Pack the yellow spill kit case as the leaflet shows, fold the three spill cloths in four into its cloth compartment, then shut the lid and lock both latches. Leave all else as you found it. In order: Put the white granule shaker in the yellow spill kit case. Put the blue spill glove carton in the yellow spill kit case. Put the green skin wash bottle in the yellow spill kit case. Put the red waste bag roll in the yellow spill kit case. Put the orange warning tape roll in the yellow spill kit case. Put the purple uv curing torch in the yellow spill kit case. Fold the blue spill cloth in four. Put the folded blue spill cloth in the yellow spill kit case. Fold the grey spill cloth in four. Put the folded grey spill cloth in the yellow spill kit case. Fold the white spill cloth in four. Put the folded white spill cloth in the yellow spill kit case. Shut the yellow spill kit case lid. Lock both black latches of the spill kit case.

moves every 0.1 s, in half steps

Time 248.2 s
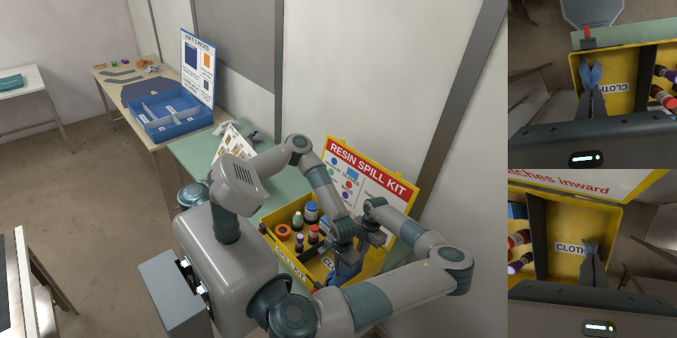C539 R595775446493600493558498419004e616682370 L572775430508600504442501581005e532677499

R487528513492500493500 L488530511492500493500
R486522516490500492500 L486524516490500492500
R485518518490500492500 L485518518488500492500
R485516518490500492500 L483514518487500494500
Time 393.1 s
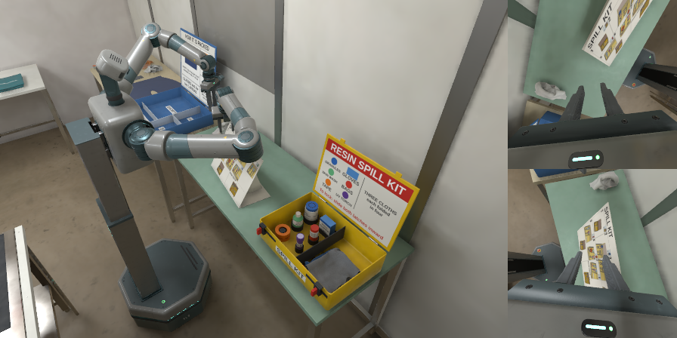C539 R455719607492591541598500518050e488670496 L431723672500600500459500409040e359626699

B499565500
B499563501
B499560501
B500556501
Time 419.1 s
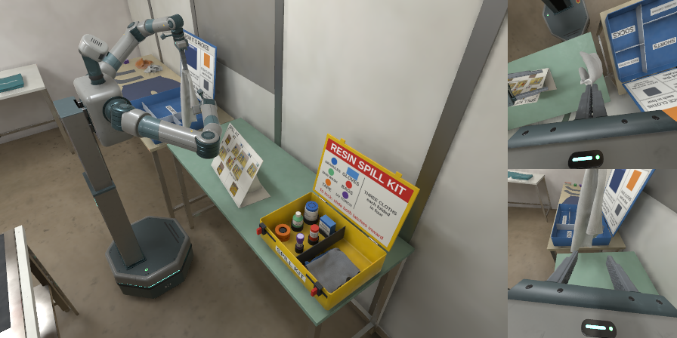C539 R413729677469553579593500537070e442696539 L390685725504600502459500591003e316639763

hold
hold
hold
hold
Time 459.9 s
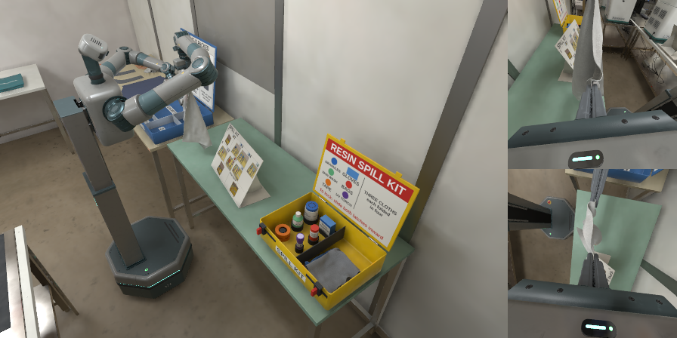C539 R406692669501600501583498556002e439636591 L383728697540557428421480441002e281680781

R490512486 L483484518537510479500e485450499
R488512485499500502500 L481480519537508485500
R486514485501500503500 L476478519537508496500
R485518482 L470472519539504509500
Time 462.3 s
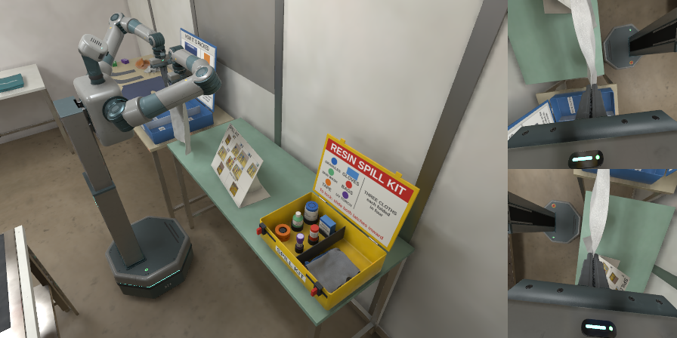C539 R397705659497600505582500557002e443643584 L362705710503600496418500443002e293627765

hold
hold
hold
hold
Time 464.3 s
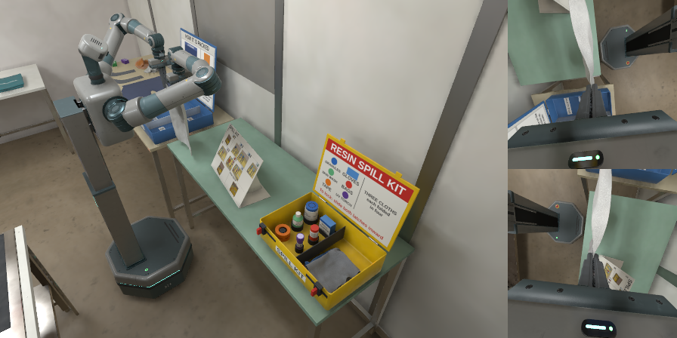C539 R394706657494600503583503556002e443643584 L359705709500600494418496443002e293627765

R449510463490500516500e503510499 L446510466491502514500
R444510460488500517500e504512499 L441512463488502515500
R443512457488500517500e502508501 L442512461488500517500
R443512457488500517500 L440512460488500517500
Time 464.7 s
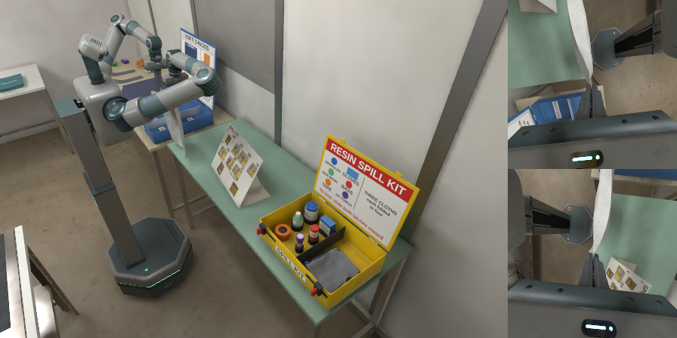C539 R385708650485599496582514556002e444644583 L350708703491599488418486444002e292629766

R443512457488500517500 L442512461488500517500e501508504
R445514458487500519500 L441516463488500517500
R444518460487500519500 L443520463487500519500
R449530463490500518500 L446530466490500518500
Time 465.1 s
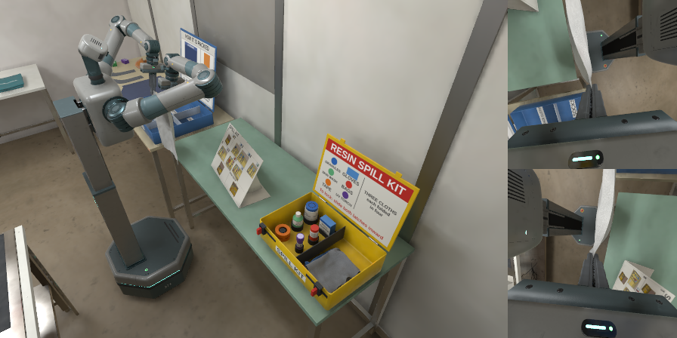C539 R377710644476596490580526554002e444647584 L340711697482596481420474445002e292631767

R458542469491500514500 L455540472491500514500
R470554477 L467552478
R480560485496500505500 L480560485496500505500e521532512
R488566492499500504500 L488566492497500503500e525532509
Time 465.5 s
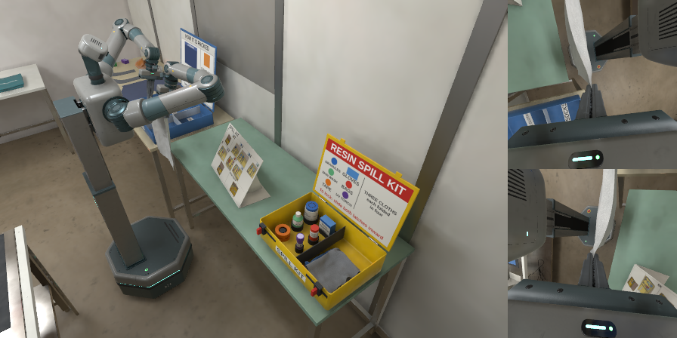C539 R372719640471595486578532553002e446653585 L335719694477595478422468446002e295635769

R492568493 L493568495
R496568494499500502500 L495568496497500501500
R497568497499500502500e508544507 L497568497
R500568500 L501568498499500502500
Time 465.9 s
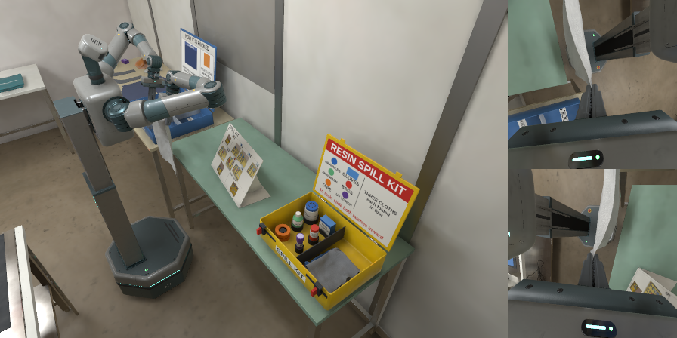C539 R371731640469594485578533553002e448661586 L335731693475594477422467447002e299641770

R503568503 L504568501
R514564509501500498500 L512564508503500499500
R524558515504500495500 L524556517504500495500
R536546523506500489500 L536546523506500489500e517520500
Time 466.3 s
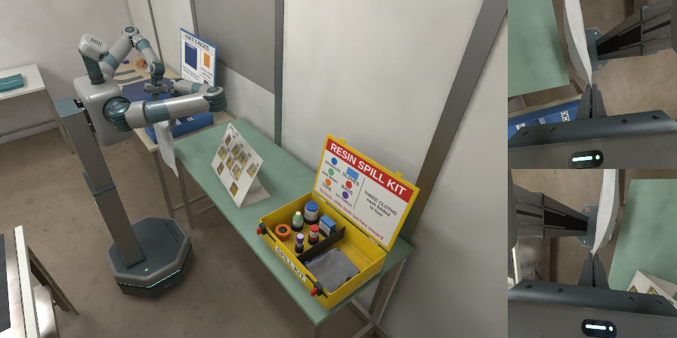C539 R374742642470594486578533553002e449668588 L337741695476594478422468446002e303648772

R543536528509500486500 L545536528509500486500
R550526534510500484500 L548528532510500484500
R551522535512500485500 L551522535510500484500
R553520535511500487500e499502497 L553520535509500486500
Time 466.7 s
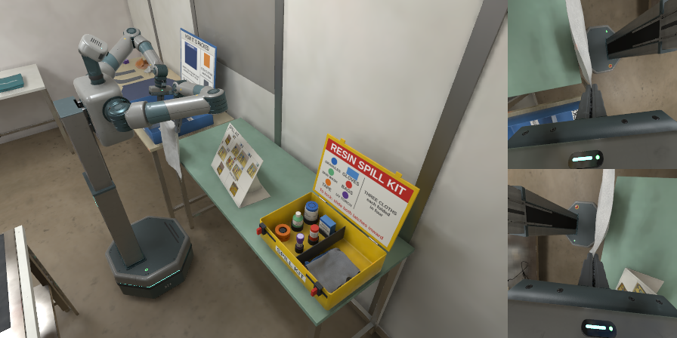C539 R382746647478597491580523555002e449670588 L346746701484597482420477445002e305650772

R555520536509500486500 L555518538509500486500
R555518536508500488500 L555518538508500488500
R557518537508500488500 L556518539508500488500e517506495
R557518537508500490500 L557520537508500490500
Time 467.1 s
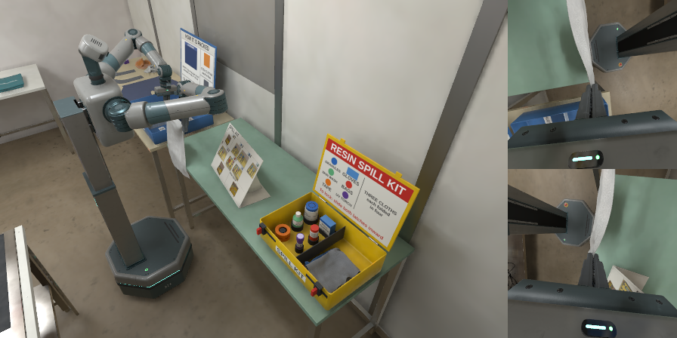C539 R392750654484599495581516556002e449671587 L355750707490599487418484444002e306651772

R556520539508500490500 L557520537508500490500
R556520539508502490500 L557520537508500490500
R556520539508502490500 L556520539508500490500
R556518539506500489500 L556518539508500490500
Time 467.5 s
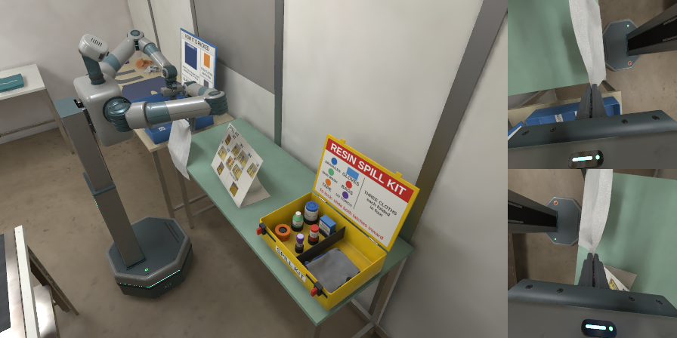C539 R401753660489599499582509556002e449673588 L365753714495599491418490444002e309653771

R556518539506500489500 L556518539506500489500e518512496
R556518539506500489500 L556518539506500489500
R557518537508500490500e499506508 L556518539506500489500
R557518537507500492500 L557516537505500491500
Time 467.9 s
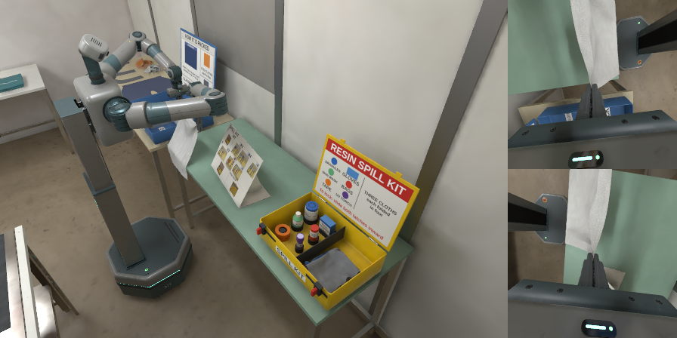C539 R411757667494600502583504556002e449674589 L374757720500600494417496444002e311655771

R555516536505500493500 L555516536505500493500
R553514535504500495500 L553514535504500495500
R553512535 L551514535
R551510535 L551510535
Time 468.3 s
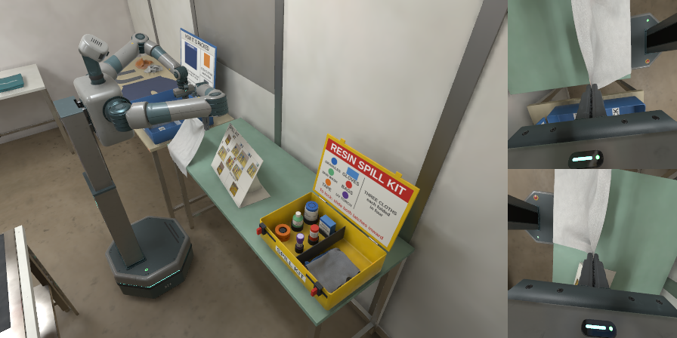C539 R420759673496600504583501556002e449676591 L383759726502600495417499444002e315658770

R551510535 L551510535
R550510534 L550510534e529518491
R550510534 L550510534e532514488
R551510535 L552510533
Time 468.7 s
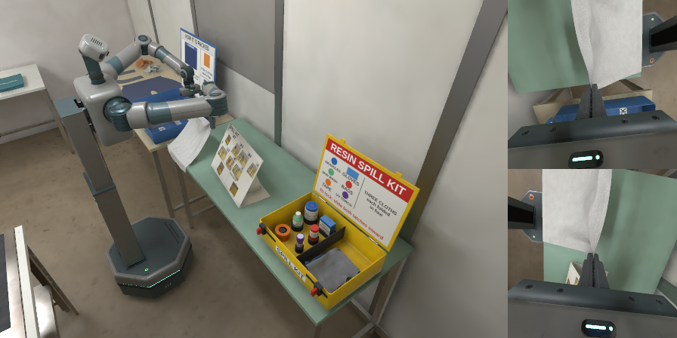C539 R429761679496600504583501556002e449678594 L392761732502600495417499444002e319660769

R552510533 L552510533
R552510533 L550510532
R550510532 L550510534
R543510530 L545508530
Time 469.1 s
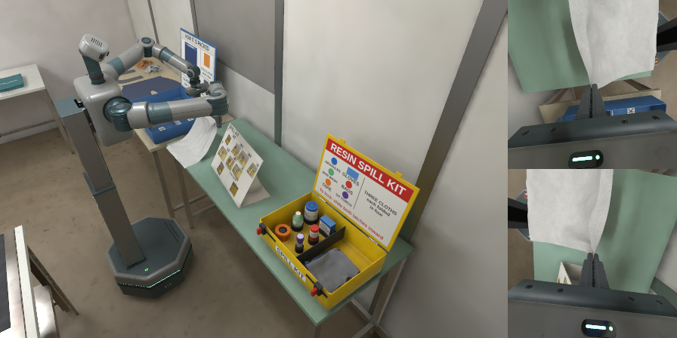C539 R437763685496600504583501556002e448680598 L401763738502600495417499444002e323663767

R536508525 L538508526
R528504518 L528504518
R519502511 L517502512
R509500505 L509500505
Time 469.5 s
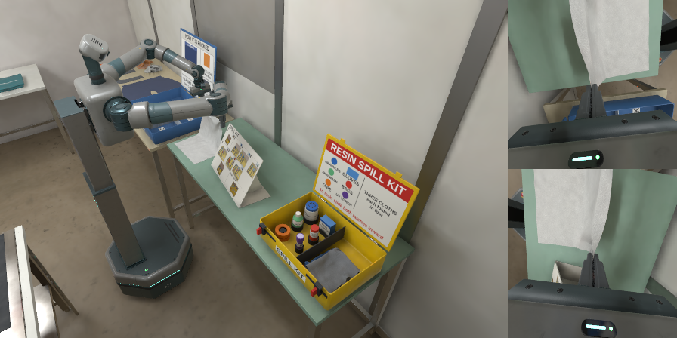C539 R442765688497600504583501556002e447681601 L405765741502600495417499444002e327666766

hold
hold
hold
hold
hold
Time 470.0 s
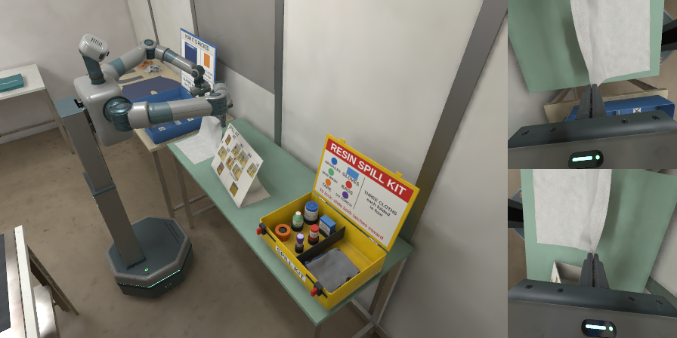C539 R442765688497600504583500556002e447681601 L406765742503600496417500444002e327666766

hold
hold
L494500498
R497502497 L493504495
R493508495500498500500e500500506 L489510494500498500500
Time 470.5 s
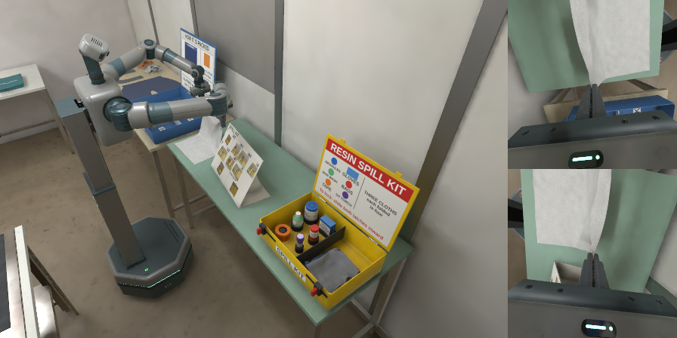C539 R442765688497600504583500556002e447681601 L405765741503600496417500444002e327666766

R490516492 L486516491
R487522489500496500500 L481520489500496500500
R485524488501496498500 L475524487501496498500
R482524483501496498500 L471522486
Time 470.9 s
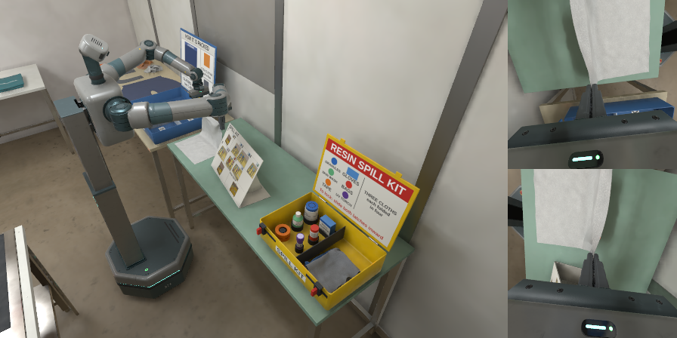C539 R440769687497600504581500558002e448682601 L402769740503600496419500442002e326667766

R477520481503496497500 L468520483501496496500
R472514478503498497500 L465512479503498497500e487496506
R466506476504498495500 L464506475504498495500e487492506
R465500473505500493500 L463500472505500493500e485486506
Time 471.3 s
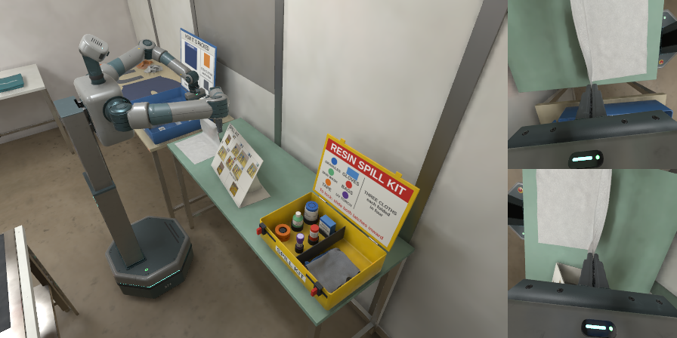C539 R436771683499600506581497559002e448683598 L397771737505600497419503441002e323667768

R463498472505500493500 L463498472505500493500
R463498472505500493500 L463498472505500493500
R463498472505500493500 L463496472505500493500
R463500472505500493500 L463500472505500493500
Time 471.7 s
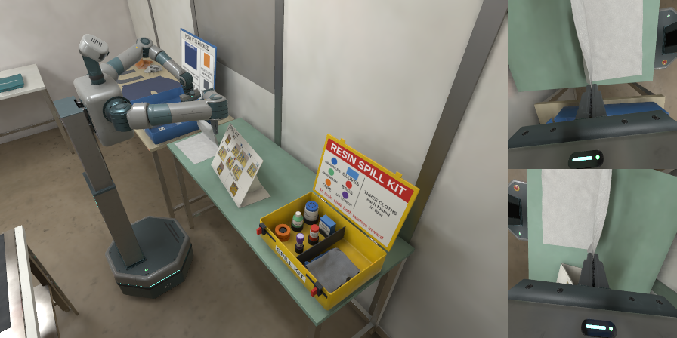C539 R430771679503600509580492559002e449682594 L391771732509600500420508441002e320664769

R462504474505500493500 L463504472505500493500
R464512475505500493500 L463512472505500491500
R464518475507500492500 L465520473505500491500
R466526476507500492500 L466526476505500491500
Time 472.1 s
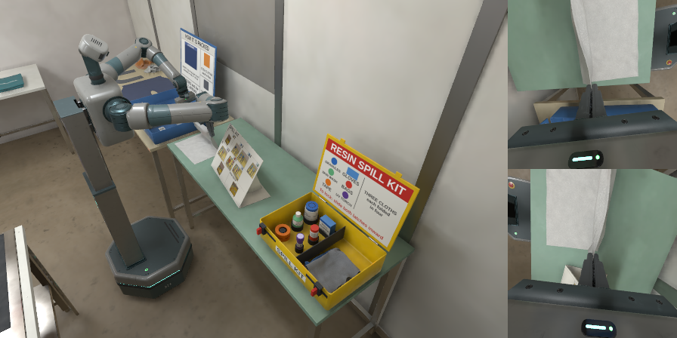C539 R425773675508599512580487559002e449683591 L386773728514599503420513441002e317664771

R466528476507500492500 L468530476507500492500
R468530476505500491500 L468530476508500490500
R468530476506500489500 L468530476508500490500
R468532476506500489500 L468530476506500489500e501526503
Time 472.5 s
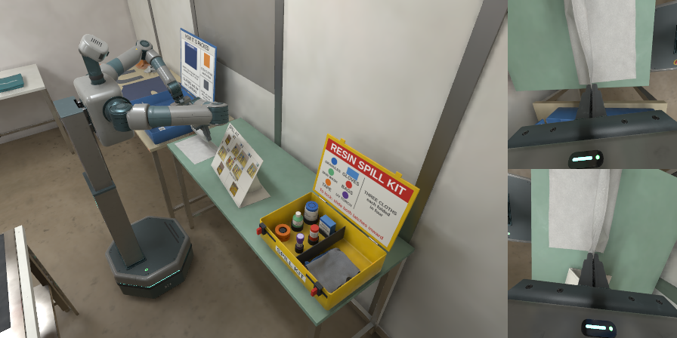C539 R420779671513598515579481558002e449687589 L381779724519598507421520442002e316669771

R468532476508500490500 L468530476505500491500e501534503
R468530476508500490500 L468530476505500491500e494552506
R468532476507500492500 L468532476507500492500e485570512
R469530479505500491500e497530503 L469532479506500489500
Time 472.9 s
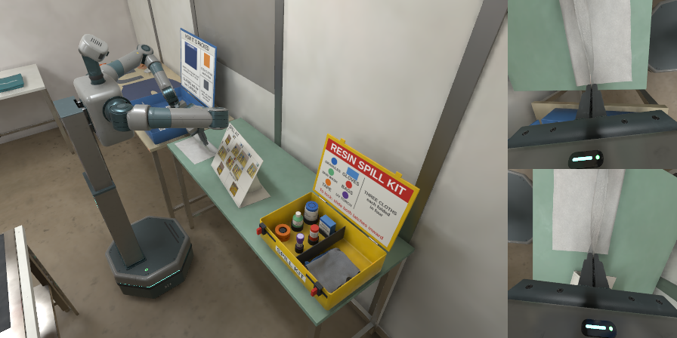C539 R415784667518596519578474557002e449693589 L376784721524597510422525443002e315676773

R471532479505500493500e497528503 L471532479505500491500
R473530480505500493500 L472530482505500491500
R473530480505500493500 L473530480505500493500
R473532480505500493500 L473530480505500493500
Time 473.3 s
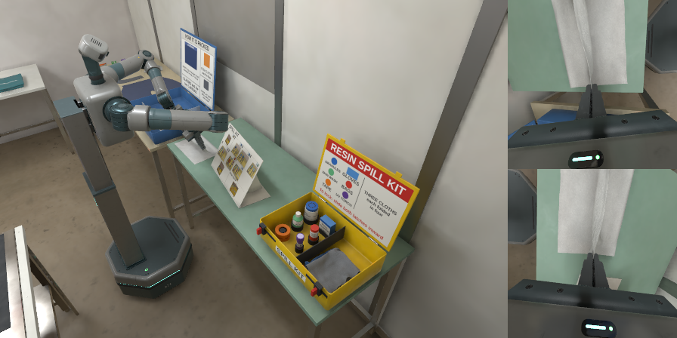C539 R410789664522595521577470556002e448698589 L371789718528595513423531444002e314685773

R475530481505500493500 L475530481505500493500
R474530483505500493500 L477530481505500493500
R476528483 L477530481504500495500e492552499
R478528484504500495500 L480528485e489556496
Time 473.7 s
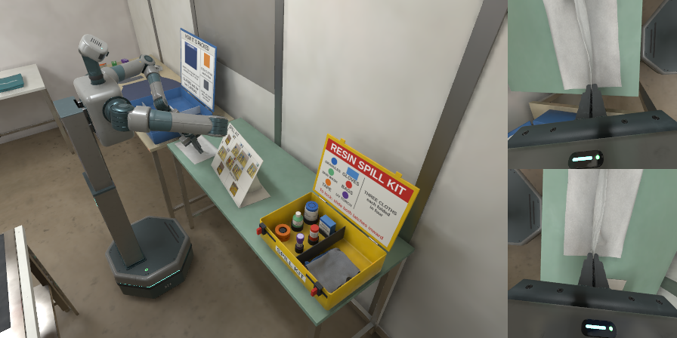C539 R407794662525594523576466556002e447704589 L368795715531594515424534444002e314693773

R481526487 L480526485503500497500e484556499
R481526487503500497500 L481526487
R481524487 L481524487503500497500
R484524486501500496500 L483524488501500496500
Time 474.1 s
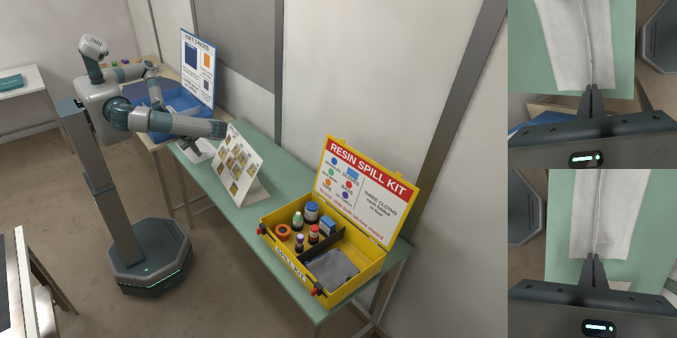C539 R404799660526593525575464555002e446709589 L365799713533593516425536445002e311701772

R485520488 L485520488
R488516492 L489516490
R491510495 L492508493501500498500
L495504496
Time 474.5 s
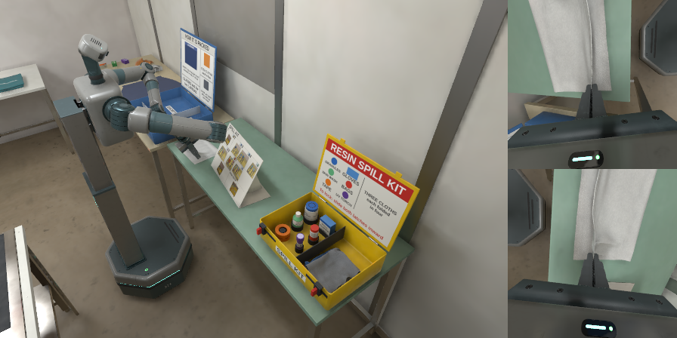C539 R402802659528593525575463555002e445713590 L363802712534593516425537445002e311705772

hold
hold
R499498497
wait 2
R498498499503500499540 L501498498502500501540
R498498499503500499540 L499498497502500501540
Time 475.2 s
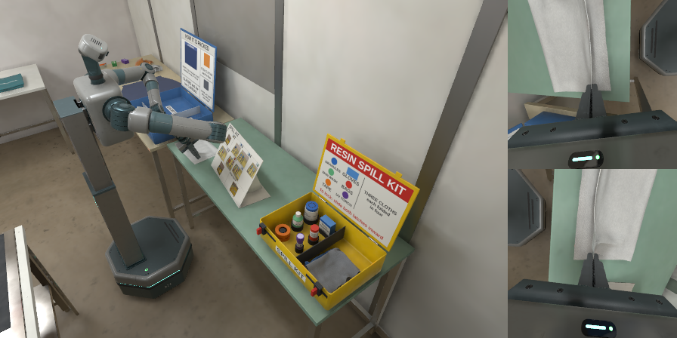C539 R402802658528593525575463555007e445713589 L363802712534593517425537445007e311705772

R499500497500500500540 L499498497500500500540
R499498497500500500515 L498498499500500500515
hold
R498498499
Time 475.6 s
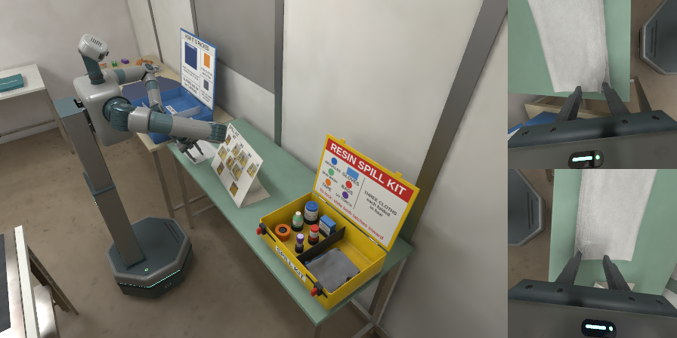C539 R402802658528593525575463555053e445713589 L363802712534593517425537445053e311705772

hold
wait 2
R497498497497500503500 L497498497497500501500
R493496495495500509500 L494498494495500507500
R487494489488500515500 L486496491490500516500
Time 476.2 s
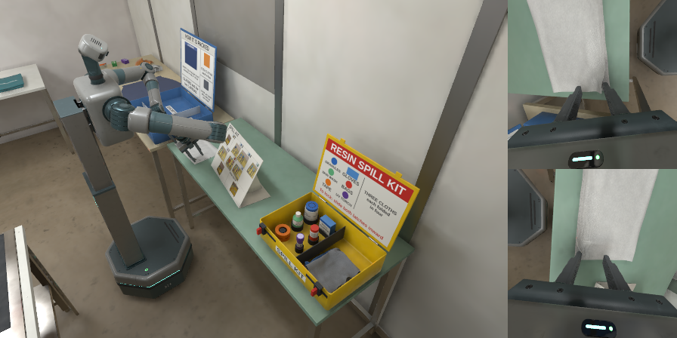C539 R402802658525594524576466556053e445713589 L363802711532594515424535444053e311705772

R482492485483500524500e511464499 L482494485485500524500
R479490482479500529500e513456500 L476490483479500531500
R477486481478500533504 L477484481476500532504
R480476485481502531500 L479474482479502531500
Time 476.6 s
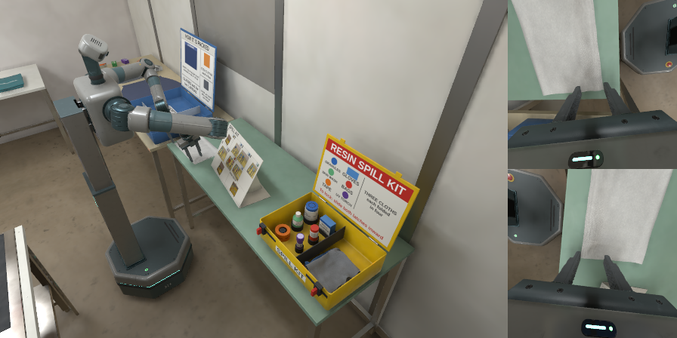C539 R398800655510599513580484558057e446707589 L359800709516599505420516442057e312699773

R482462490485504526500 L482462485483506526500e511440504
R491450495489506519500 L487450487487508519500e512438502
R496444499491508514504 L491442490491512514504
R507446509492518510500 L495446490497520509500
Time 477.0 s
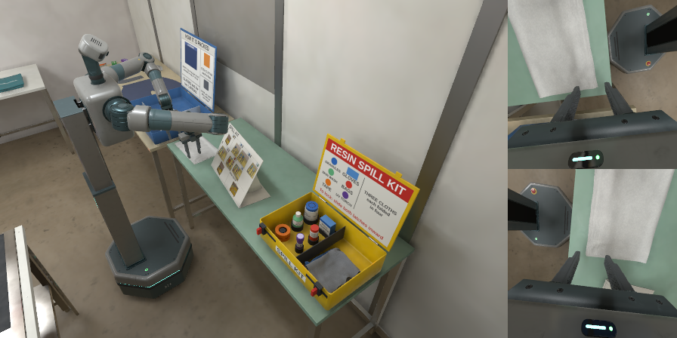C539 R397793655499600506583497556061e448700588 L357793707505600497416503445061e313689773

R515452518494526506500 L499454491500528506500
R524462529495536502500 L504464489502536505500
R527468537496540501500 L508468490503540503500
R530472542496542499500e497484533 L508470488504542501500
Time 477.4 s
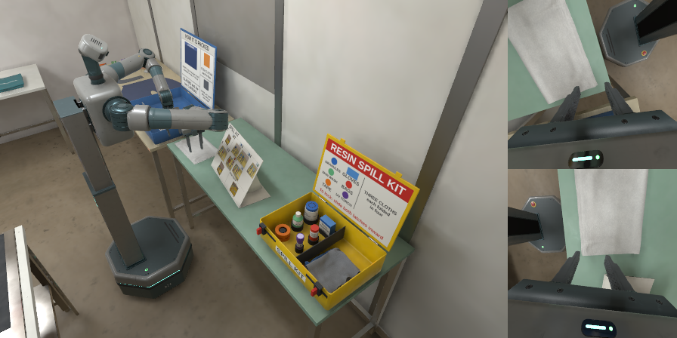C539 R401786660498600503592501539061e448696590 L358787705502600497407501463061e317682772

R532472543496544499500e500480532 L509472486504544501500e534464486
R529472544497544497500 L508474484504544501500e536462481
R529472544497544497500 L510476484504544501500
R528476541496542499500 L512478485504542501500
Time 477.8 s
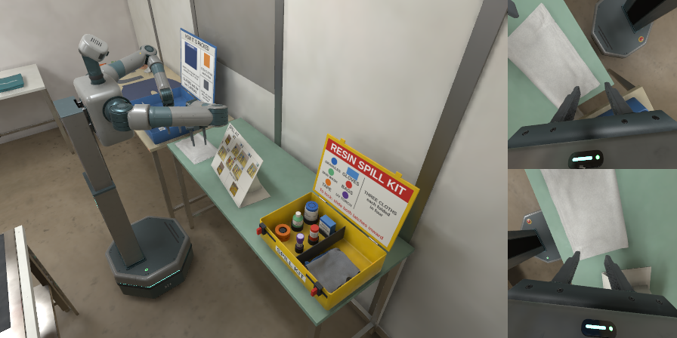C539 R406782667500600501599500515061e448692595 L360782703501600499401501487061e322676769

R528480541496544499500 L512480485504542501500
R526482541496544501500 L512482485504542499500
R522486539496544501500 L512484485504544499500
R521488537496542501500 L510486484505544498500
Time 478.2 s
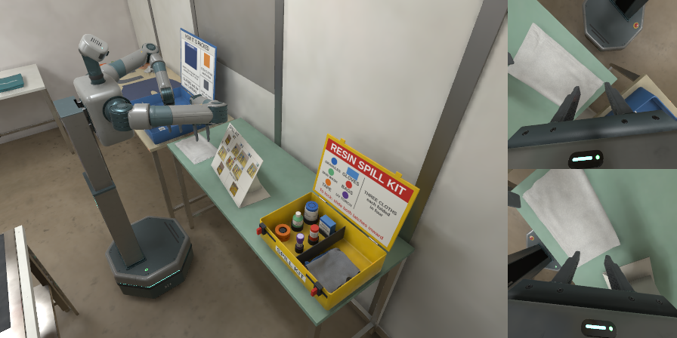C539 R411780674499600498599501489061e447692600 L362780701501600501401501512061e327672767

R519488538498542499500 L510488484504544499500
R519490538498542499500 L512488485504544499500e528478480
R519488538497544501500 L513488486504544499500e526480481
R519490538496544501500 L513490486503544497500e524476481
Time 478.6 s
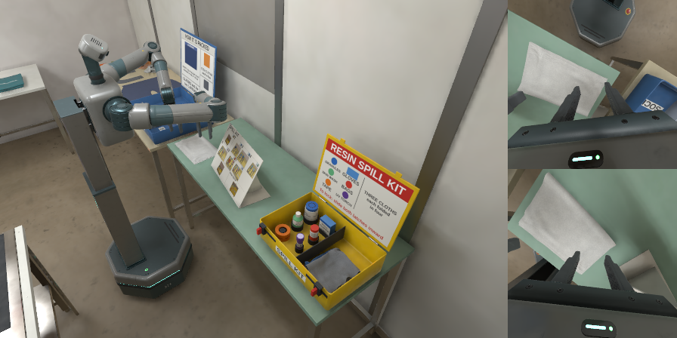C539 R414778680498600497594501466061e446692605 L365778699502600503407501536061e332669763

R519490538496544501500 L512492485503542497500e524482479
R517490538496544501500 L512492485504542499500e523486483
R514490539497542501500 L512494483504542499500e526488479
R507494541497542501500 L518496479504542499500
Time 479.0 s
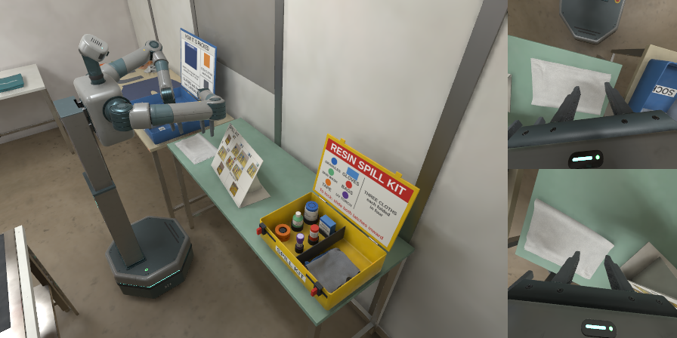C539 R417777687496600495582500443061e444692610 L367777697504600505418500558061e336666760

R498500544497540501500 L524498472503540497500
R479510550497538501500 L537506460503536497500
R464518555498534499500 L545516450501532498500
R453522558500530500500 L549522445501528498500
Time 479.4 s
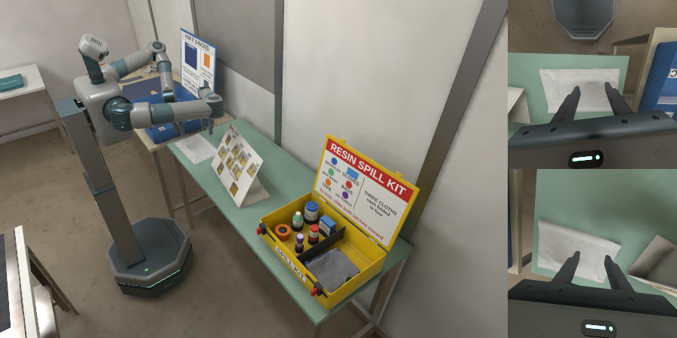C539 R414779695494600494568500427061e441694618 L373779690506600505432500573061e343666755

R451524555500526500500 L548524447501526498500
R460520543500520500500 L538518458501520498500
R471512530500514500500 L528514469501514498500e533506467
R484504516500508500500 L515506482e517502482
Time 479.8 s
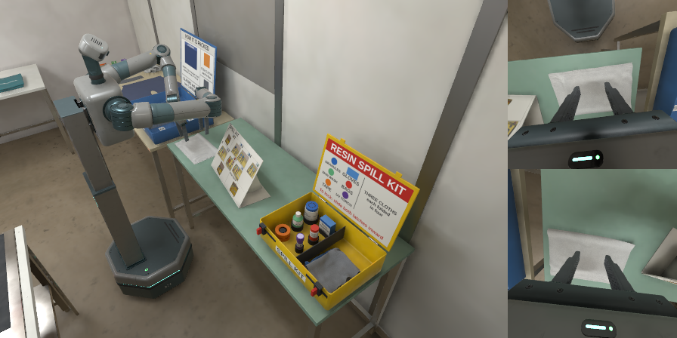C539 R408782702493600494560500420061e437697626 L379782684507600505441500580061e350669748

hold
hold
hold
hold
R498506499 L498506499
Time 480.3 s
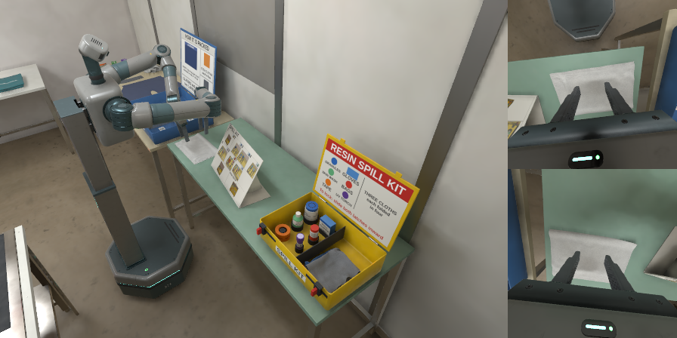C539 R407782703493600495559500419061e436697627 L380782683507600505441500581061e351669746

R498518499 L498518499
R498536499 L499536502
R500552500 L501552503502500501500
R500566500 L503564503
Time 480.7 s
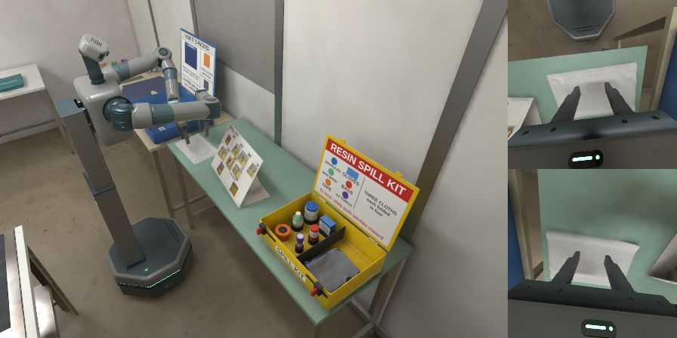C539 R407788703493600494559500419061e436700627 L380788684507600505441500581061e352673746

R499570502 L503570503
R499570502 L503570503
R497564501 L501566503
R498554499 L499554502
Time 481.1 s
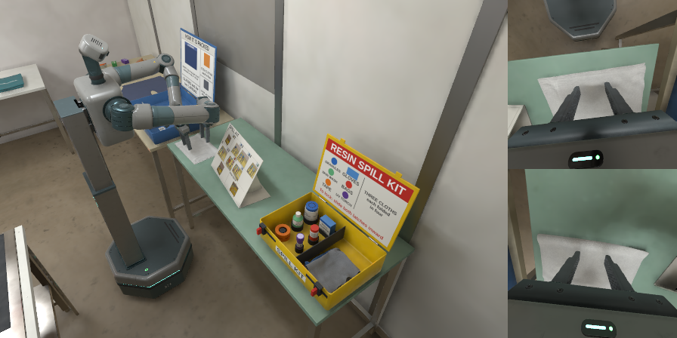C539 R408800704493600494559500419061e433707628 L381800684507600506441500581061e353683745

R499544497 L497544501
R499536497 L498536499500502500500
R498532499 L498532499e496538501
R500524500 L501524498e489538509
